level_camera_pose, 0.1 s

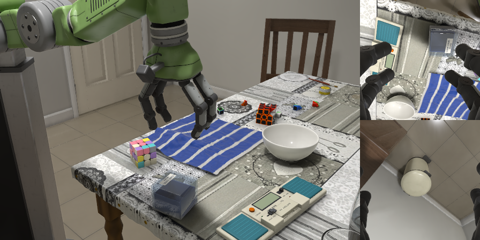R -564 266 275, 0 100 0, 100 0 3, 126, tips 18 -74 147, 18 74 147, -18 74 147, -18 -74 147. L -3 274 596, 10 99 5, -85 6 53, 73, tips 18 48 147, 18 -41 147, -18 -41 147, -18 41 147. Camera 517, -1 41 91, 100 1 0
R359567319500600500600500503126t500500500i500500500m500500500r500500500 L499568399510599505415506553073t500500500i500500500m500500500r500500500

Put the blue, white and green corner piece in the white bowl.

R359566319 L506568407513599506424506565055t500491500i500512500m500512500r500488500
